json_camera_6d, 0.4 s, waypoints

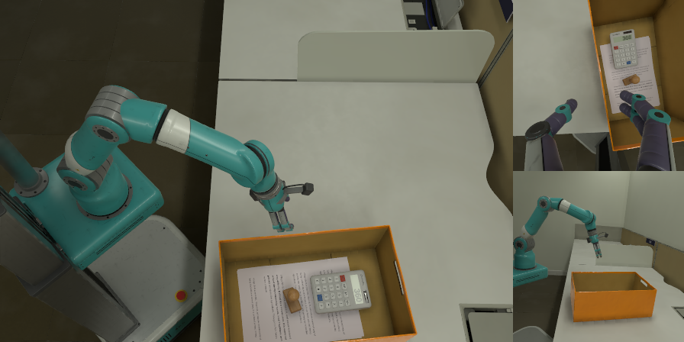R 67 92 1061, 35 47 81, -3 87 -49, 55, tips 0 -35 122, 10 34 123, -10 35 123. Camera 1247, -1 -49 -87
{"arm": {"position": [0.067, 0.092, 1.061], "rotation": [0.938, -0.146, -0.314, -0.027, 0.872, -0.488], "gripper": 0.055, "thumb": [0.000, -0.035, 0.122], "index": [0.010, 0.034, 0.123], "middle": [-0.010, 0.035, 0.123]}}

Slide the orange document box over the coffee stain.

{"done": true}
